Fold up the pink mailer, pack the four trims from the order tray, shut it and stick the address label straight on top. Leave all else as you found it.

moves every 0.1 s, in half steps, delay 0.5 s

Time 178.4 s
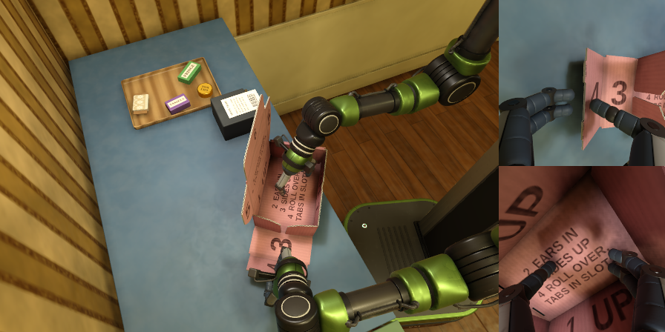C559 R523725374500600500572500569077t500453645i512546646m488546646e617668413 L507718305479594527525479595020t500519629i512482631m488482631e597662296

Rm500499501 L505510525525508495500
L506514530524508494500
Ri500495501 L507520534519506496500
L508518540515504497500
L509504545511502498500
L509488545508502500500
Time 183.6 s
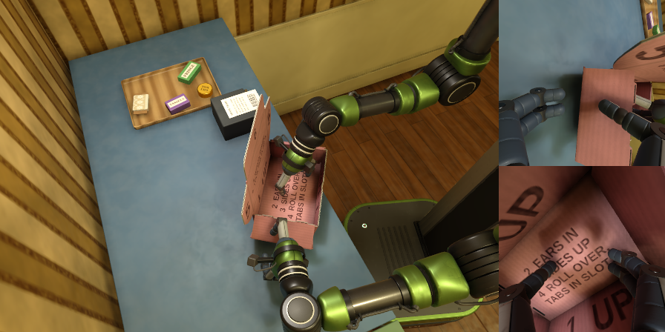C559 R523725374500600500572499569076t500453646i512546647m488546647e617668413 L505711327474575561516440579043t500530629i512470630m488470631e599663298

L505500527475500505500
L506504530470500506500
L507508536464500507500
L507516534458500508500
Ri500495500 L505524525455500509500
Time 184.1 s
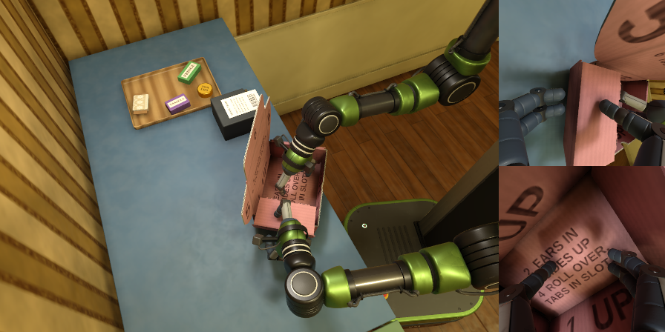C559 R523725374501600501572499569076t500453645i512546647m488546647e617668413 L508712338473579554517449584044t500532629i512470630m488470631e605665302

L502522513466500507500
Rm500499500 L501514506481500504500t500499500
hold
Rt500502501 L500502500
hold
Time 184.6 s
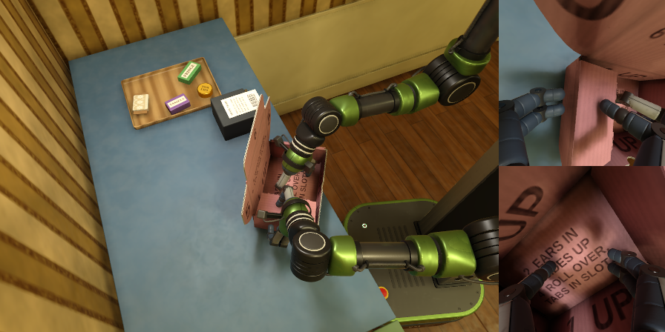C559 R523725374501600501572499569076t500453645i512546647m488546647e617668413 L509714343469589534519471594044t500532630i512470630m488470631e609666306

Rt500503501i500496501m500499501 Lm500501500
L498506502498500502500i500505500m500505500
L495514503497500504500
L493520503496498509500m500499500
Rt500502500 L491522502497498516500t500499499i500499500m500501500
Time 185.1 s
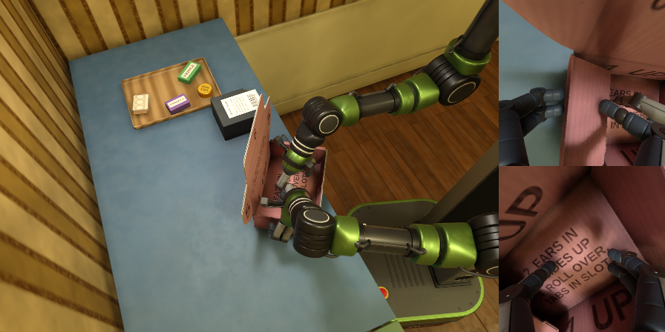C559 R523725374500600500572500569076t500453645i512546646m488546646e617668413 L509716344466591523519483597044t500531630i512470630m488470631e610666307

L489522502498498520500t500492497i500503499m500505498
L488518500499498524500t500486494i500508497m500510496
L486518497499496524500t500484493i500511496m500512496
L486518497499496524500t500489495
L486518499498498522500t500492498i500511498m500512498
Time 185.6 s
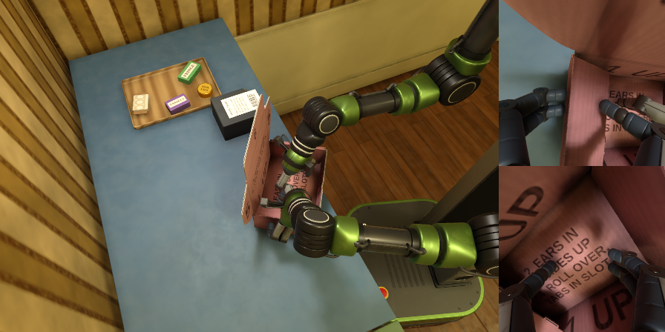C559 R523725374500600500572500569076t500453646i512546647m488546647e617668413 L508718344463590521519485597042t500531630i512474630m488472631e611666307

L488518500498498520500t500495500i500510498m500511498
L488518500498498518500m500511498
L488522500497498516500t500494500i500509498m500510498
Rt500502500 L490524498496500511500m500510498
L490526498496500507500t500494500i500508499
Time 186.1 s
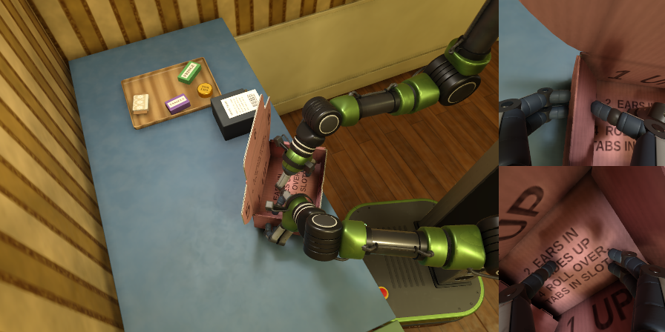C559 R523725374500600500572500569076t500453646i512546647m488546647e617668413 L505722343448583520519489598021t500517623i512480627m488479627e616667306

L492528498497500505500t500494500i500508499m500509498
L494534499t500492498
Ri500498501 L494538499t500492497i500508498m500508498
Rm500501501 L494542499t500493497i500508498m500509498
L494542499t500494498i500508498m500509498
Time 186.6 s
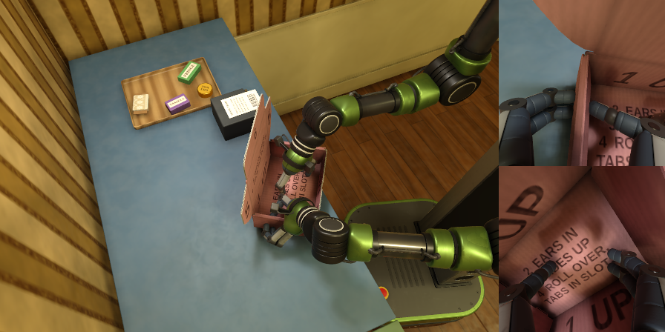C559 R523725374500600501572500569076t500453646i512545647m488546647e617668413 L504724342438576517520494598012t500515624i512486627m488484627e619667306

Ri500500501m500502501 Li500509498m500509498
Rm500503501 L494530501507504504500t500494498
Ri500501500 L494518501511504498500m500509497
Rm500504501 L494510501514506491500
Rt500501500i500501500 L495504503516506481500i500508497
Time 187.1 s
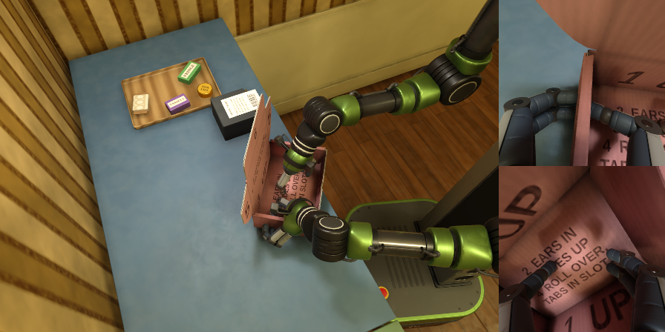C559 R524725375500600501572499569074t500453646i512544647m488544647e617668413 L503725341438577513518497598005t500510624i512488628m488487628e618667306

Ri500501500 L495502503514504478500
Rt500499500 L495502503509504484500
L495502503506502489500
Rt500498500
Rm500503501
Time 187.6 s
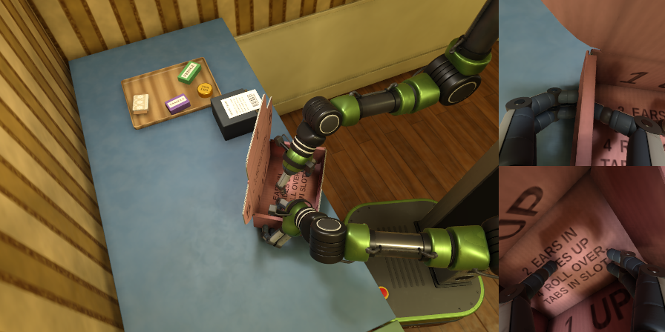C559 R523725374500600501572499569074t500454645i512545647m488545647e617668413 L503725341442580517519492598005t500510624i512489628m488487628e616667306

Rt500497501
hold
Rt500496501
R506512501
R506500501t500495500
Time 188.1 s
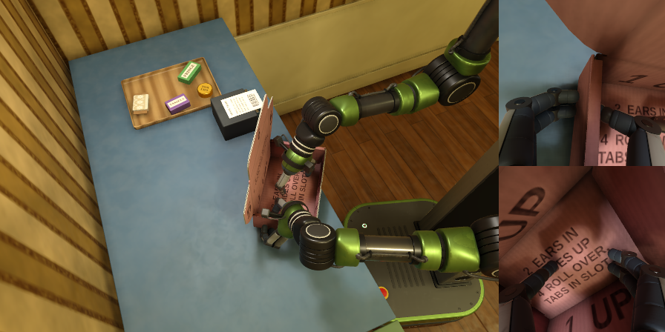C559 R523725374501600500572499569074t500455645i512546646m488546647e617668413 L503725341450584522519486597006t500511625i512489628m488487630e612666306

R504490501i500501501 L497502504
R504480501m500503500
R500476498t500501500i500501500 L502502498
R499480496500498502500i500500499m500499499 L503502495502498500500t500491495i500508497m500511494
R494488489500494500500t500502500m500498500 L503502484502494500500
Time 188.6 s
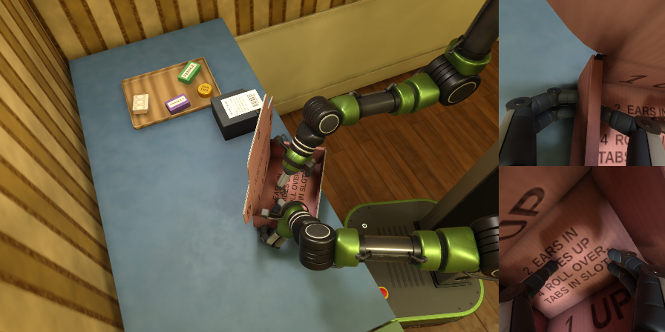C559 R523725374500600500572500569076t500453646i512546647m488546647e618668414 L503725342450584522520486597006t500511625i512489628m488487630e612667306

R492494480500488500500m500498500 L503502474502490498500
R485498471500484500500 L503502462500484498500
R480498466500482500500 L505502454500482498500
R479500461500480500500 L504500448500478500500
R478498459500478500500 L505500446502478500500
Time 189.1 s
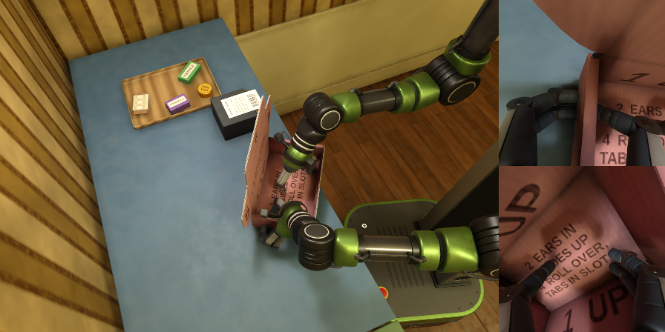C559 R523721374500600500571500570078t500452646i512546646m488548647e617668413 L503725341449583522518485597005t500511625i512489629m488488629e613667306

R478500457500478500500 L505500446502478500500
R476498456498480502500 L504500448500478500500
R479498461498482502500 L503500452500480500500
R482500466500484500500 L504500460500484500500
R487500475500488500500 L502500470500488500500
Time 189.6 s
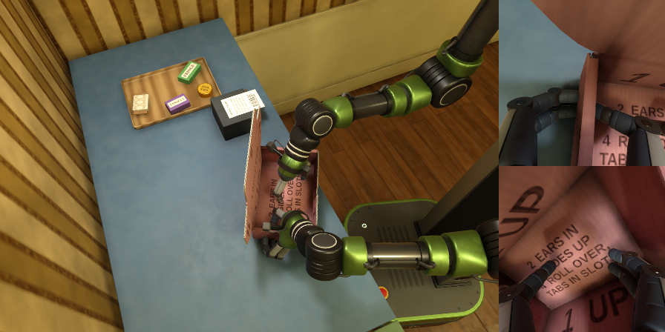C559 R519721366500600500561499579077t500452646i512546646m488547647e610668411 L503725331447584515505485599005t500511625i512489629m488488630e617667305

R491500482500492500500 L502500480500492500500
L500500488
R501500496
Ri500499501 L502500498502498500500
hold
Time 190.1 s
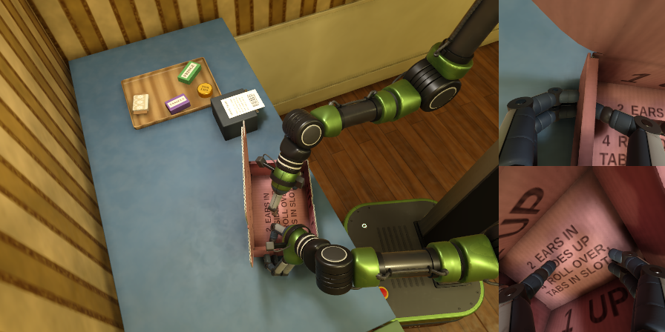C559 R514721358500600500549500587077t500452646i512546646m488547647e602666407 L503725321446584508491485599005t500511625i512489629m488488630e621668304

hold
hold
hold
hold
R504498501500498500500
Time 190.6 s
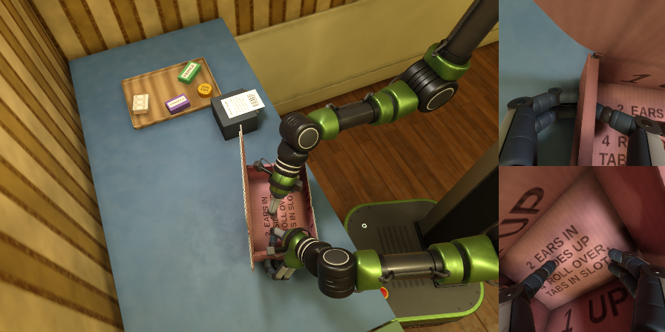C559 R513721357500600500548500588077t500452646i512546647m488547647e601666406 L503725320445583507489485598005t500511625i512490629m488488630e621668304

R504498499
hold
Ri500500499
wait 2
R505496495494492501500
R509494487489484502500
R514492480483476503500
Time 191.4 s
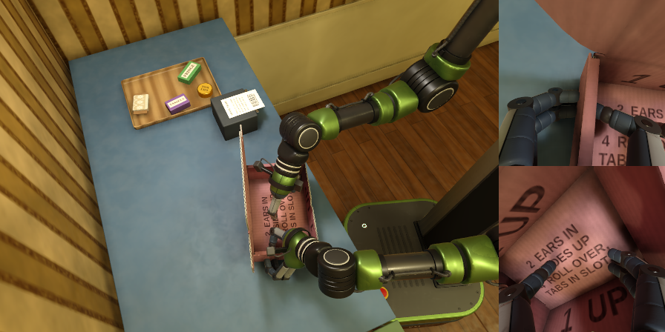C559 R514720357500600500547500588077t500452646i512546647m488547647e601666406 L503725319445583507489485598005t500511625i512490629m488488630e621668304

R517490477481472502500
R517490475481468502500
R517490475481468502500
R517492475481468502500
R517492475482468500500
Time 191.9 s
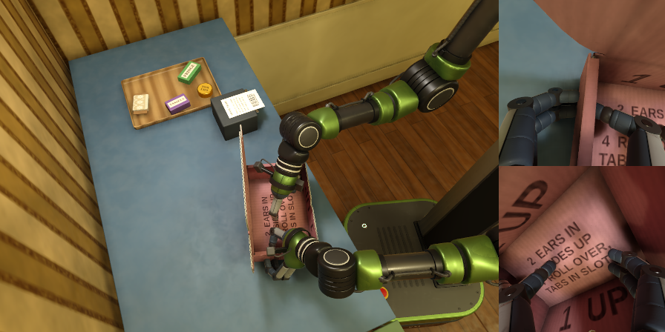C559 R514720355500600496542503591077t500452646i512546646m488547647e602666407 L503725319445583507489485598005t500511625i512489629m488488630e621668304

R517492475482468500500
R517490475479470502500
R515492474479470502500
R516498473482472500500
R512514472487480502500
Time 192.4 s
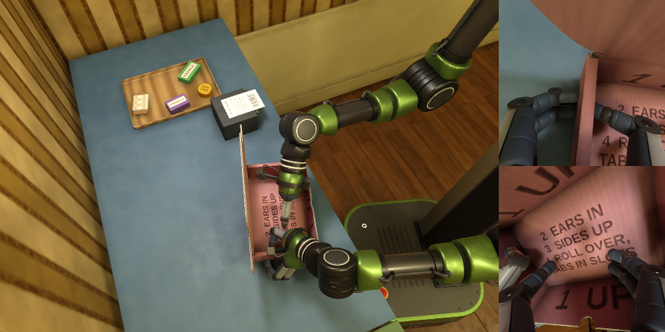C559 R518718349500598482519517597077t500452646i512546646m488547647e602666407 L503725319445583507489485598004t500510625i512489629m488488630e621668304

R509532473 Lt500491495i500508497m500511494
R506540481498496500500
R503538486
R501524494i500500501
R503524496
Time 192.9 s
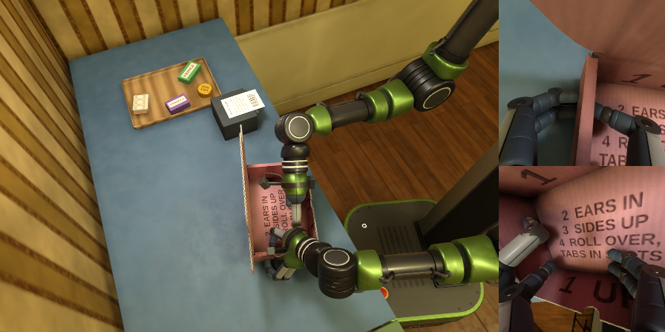C559 R521717343505595469497531595077t500452646i512546646m488547647e599665406 L503725319445583507489485598004t500510625i512489629m488488630e621668304

Ri500501502m500500501 Lt500489493m500512493
hold
Ri500502502
Rt500497499i500506502m500504501 Lt500492495i500506498m500509495
Rt500487499i500516502m500515501 Lt500497498i500502499m500503498
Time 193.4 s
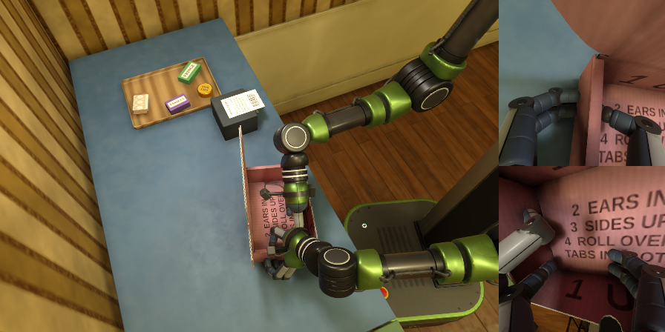C559 R522721340505595469494531595076t500452646i512545645m488546646e597664405 L504725320445583506489485598006t500511626i512490630m488488630e621668304

R503522495t500482499i500522501m500521500 Lt500501500i500499500m500499500
R503522496t500481499i500525501m500522500 L500502500500500498500t500502500i500498500m500498500
Rt500485498i500526499m500524498 Lt500503500i500496500m500496500
Rt500488497i500527497m500525497 Lt500502499i500496500m500496500
Ri500529496m500525496 Lt500502499
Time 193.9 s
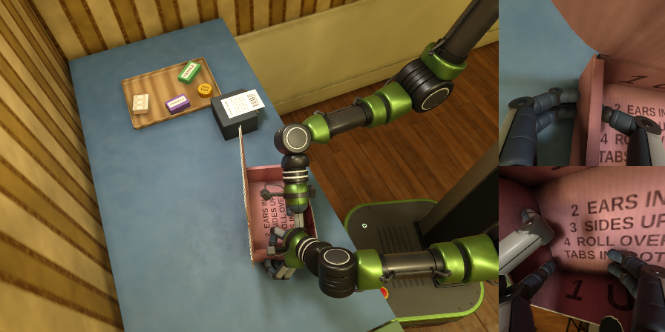C559 R522721340505595470494530595079t500450645i512545646m488546646e597665405 L504725320445583507489485598006t500512627i512490630m488488630e621668304

Rt500486496i500531494m500526495 Li500498500m500498500
Ri500533493m500527494
Rt500484495i500535491m500528493
Ri500537490m500529492
R502530502t500483495i500538489m500530492
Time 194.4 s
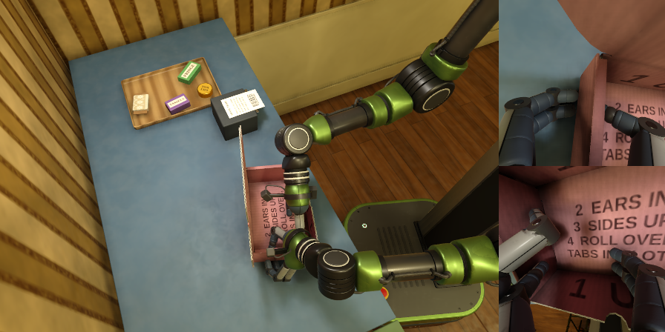C559 R522720339504595470494530595092t500441647i512549649m488552648e597665405 L504725319447584508489484598014t500516627i512486630m488484630e620668304

R502532500t500482494i500538488m500529491 L497498504
R504532499t500481494i500537487 L493492507498504500500t500500501i500497500
R505532497i500535488m500525492 L487480512499508494500t500501502m500499500
R505532497t500479494i500533488 L494452511496508487500t500502503i500497501
R505532495t500478493m500517494 L507424505496506481500
R505532495t500477493i500526490m500509496 L520410502496498477500
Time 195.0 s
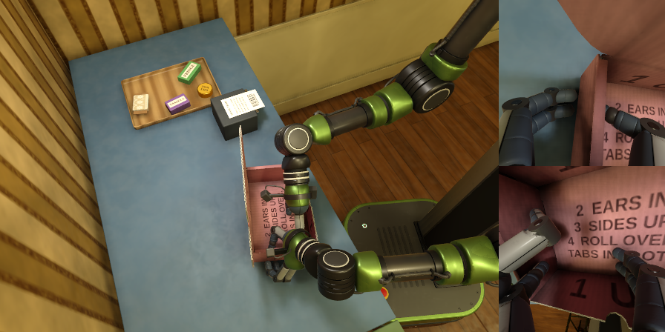C559 R522720339504596471493529595100t500442647i512557648m488561647e597664405 L504725319447584508489484598016t500517626i512485630m488483630e620668304

R505532493t500493498i500505499m500491504 L522412500500490478500
Rt500502500i500494502m500481508 L514438501504478480500m500501500
R505532493t500508501i500488503m500477508 L506468501509468485500
Rt500505501i500488503 L500488502511462488500
Rt500501501i500490503m500482506 L499494504512460490500
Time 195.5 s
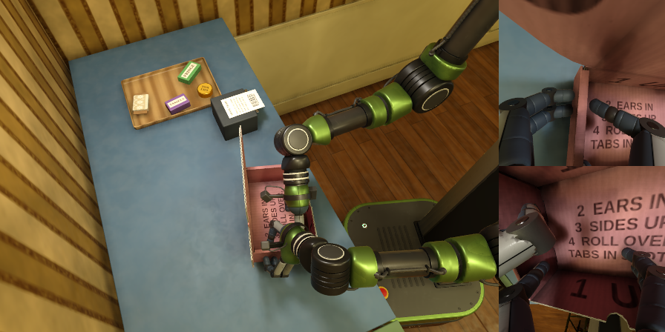C559 R522720339504596471493529595115t500442646i512565646m488583640e597664405 L504716321454588509493486599020t500519629i512482631m488482630e616667304

Rt500490498i500495502m500480504 L499494504512460492500
Rt500490498m500477504 L501496504512458492500
Ri500494503m500475505 L502496502512458490500
Rt500492499i500493504m500477504 L500496502512458490500
Rt500491499i500492504m500483503 L500494502510460492500
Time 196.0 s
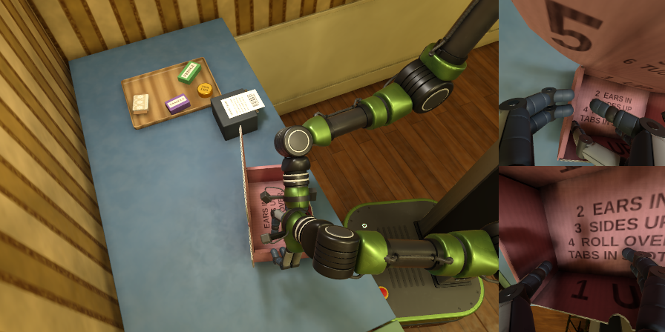C559 R521721338504596473494527596106t500448647i512565645m488578643e597664404 L507705321465593505471484594020t500519629i512482631m488482630e617667304

Rt500489498i500491504 L500498502510462492500
Rt500488498i500490505m500505500 L500508500505466493500
Rt500487497i500489505m500511499 L500516500499474494500
Rt500486497i500489505m500511499 L500516500
Rt500485496i500488505m500507499 L498510498498494500500
